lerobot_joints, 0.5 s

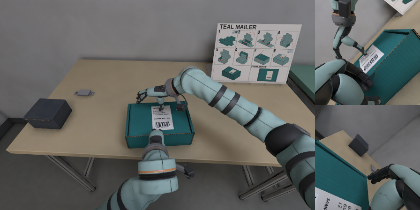R joints 63 31 -45 88 95 -64 -4, 531 29 107, 8 24 -97, 27 93 25, 81, tips 10 -4 103, 17 89 104, 3 90 106. L joints 22 -3 -50 126 9 -131 90, 381 1 77, 28 3 -96, -95 -9 -28, 18, tips 13 -23 105, 17 -54 105, 4 -54 105. Torso joints 253. Base. Head 0 40. Camera 136 -1 530, 69 0 -73, 0 -100 0
{"right_j1.pos": 62.5, "right_j2.pos": 31.4, "right_j3.pos": -45.3, "right_j4.pos": 87.8, "right_j5.pos": 95.4, "right_j6.pos": -64.0, "right_j7.pos": -3.8, "right_grip.pos": 100, "right_thumb_x.pos": 9.6, "right_thumb_y.pos": -4.1, "right_thumb_z.pos": 103.2, "right_index_x.pos": 17.5, "right_index_y.pos": 88.9, "right_index_z.pos": 104.3, "right_middle_x.pos": 3.4, "right_middle_y.pos": 89.7, "right_middle_z.pos": 105.6, "left_j1.pos": 21.5, "left_j2.pos": -3.0, "left_j3.pos": -49.6, "left_j4.pos": 126.0, "left_j5.pos": 9.4, "left_j6.pos": -131.1, "left_j7.pos": 89.8, "left_grip.pos": 22, "left_thumb_x.pos": 13.2, "left_thumb_y.pos": -23.3, "left_thumb_z.pos": 104.7, "left_index_x.pos": 17.3, "left_index_y.pos": -53.9, "left_index_z.pos": 104.8, "left_middle_x.pos": 3.6, "left_middle_y.pos": -53.9, "left_middle_z.pos": 104.9, "t1.pos": 253.0, "forward.pos": 0.0, "left.pos": 0.0, "turn_left.pos": 0.0, "pan.pos": 0.1, "tilt.pos": 40.1}

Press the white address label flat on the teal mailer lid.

{"right_j1.pos": 58.6, "right_j2.pos": 35.2, "right_j3.pos": -46.5, "right_j4.pos": 100.0, "right_j5.pos": 90.1, "right_j6.pos": -63.1, "right_j7.pos": 4.8, "right_grip.pos": 100, "right_thumb_x.pos": 16.8, "right_thumb_y.pos": -5.8, "right_thumb_z.pos": 103.7, "right_index_x.pos": 17.4, "right_index_y.pos": 88.4, "right_index_z.pos": 104.4, "right_middle_x.pos": 3.4, "right_middle_y.pos": 89.9, "right_middle_z.pos": 105.6, "left_j1.pos": 21.7, "left_j2.pos": -3.0, "left_j3.pos": -49.3, "left_j4.pos": 125.7, "left_j5.pos": 9.7, "left_j6.pos": -130.9, "left_j7.pos": 89.7, "left_grip.pos": 24, "left_thumb_x.pos": 12.9, "left_thumb_y.pos": -23.3, "left_thumb_z.pos": 105.2, "left_index_x.pos": 17.3, "left_index_y.pos": -53.8, "left_index_z.pos": 104.9, "left_middle_x.pos": 3.5, "left_middle_y.pos": -57.9, "left_middle_z.pos": 106.1, "t1.pos": 252.8, "forward.pos": 0.0, "left.pos": 0.0, "turn_left.pos": 0.0, "pan.pos": 0.0, "tilt.pos": 40.1}
